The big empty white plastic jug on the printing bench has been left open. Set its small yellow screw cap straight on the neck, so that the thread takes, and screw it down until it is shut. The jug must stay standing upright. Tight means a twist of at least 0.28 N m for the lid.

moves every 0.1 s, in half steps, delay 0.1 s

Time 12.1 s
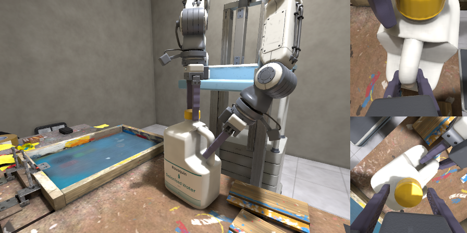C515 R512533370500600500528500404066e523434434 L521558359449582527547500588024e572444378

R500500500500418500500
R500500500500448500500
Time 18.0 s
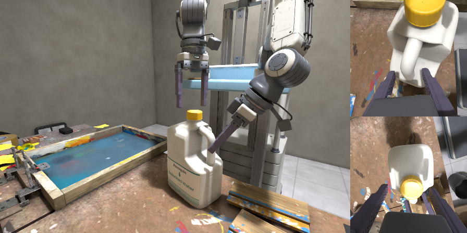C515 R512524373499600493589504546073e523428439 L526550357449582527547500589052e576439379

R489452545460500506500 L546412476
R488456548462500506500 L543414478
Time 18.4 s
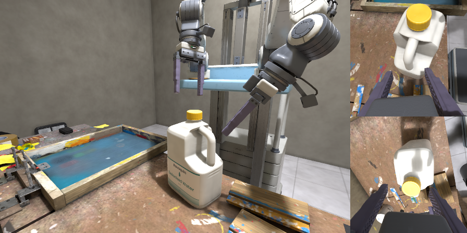C515 R510516380495596471588517544073e525415455 L534536353449582527546500589056e583431382

R490470540481500504500 L522452490
R493478529 L512468493
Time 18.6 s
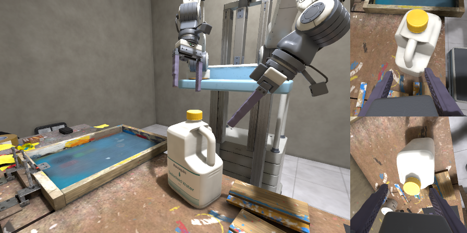C515 R509513384494593464588522542073e526411463 L536530352449582527546500589056e586428384

R496488518 L507482496
hold
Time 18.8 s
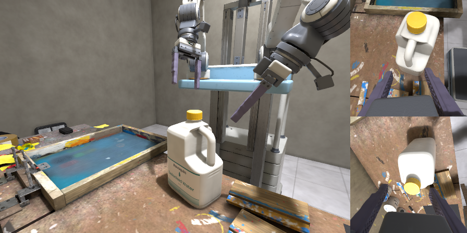C515 R508511386494592461588524541073e526409467 L537528351449582527547500589056e587427386

hold
R500500500
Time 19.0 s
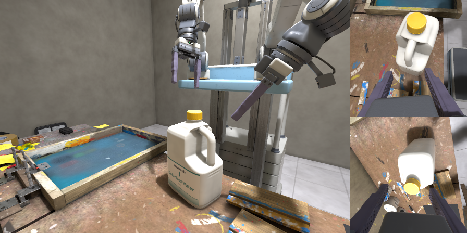C515 R508510387494592461588524541073e526408469 L537527351449582527547500588056e587426386

hold
hold
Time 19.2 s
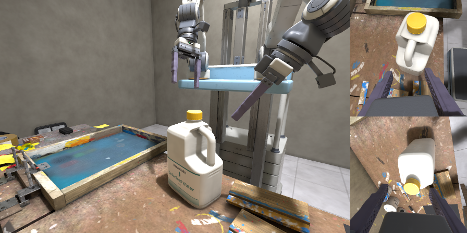C515 R508510387494592461588523541073e526408469 L537527351449582527547500589056e587426386

hold
hold
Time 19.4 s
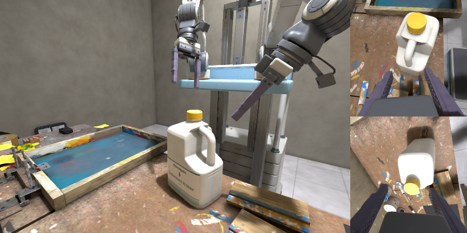C515 R508511387494592462588523541073e526408469 L537527351449582527547500588056e587426386

hold
hold
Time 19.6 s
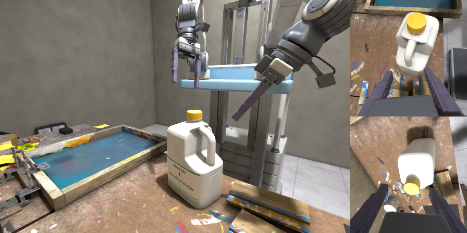C515 R508511387494592462588523541073e526408469 L537527351449582527547500588056e587426386

done
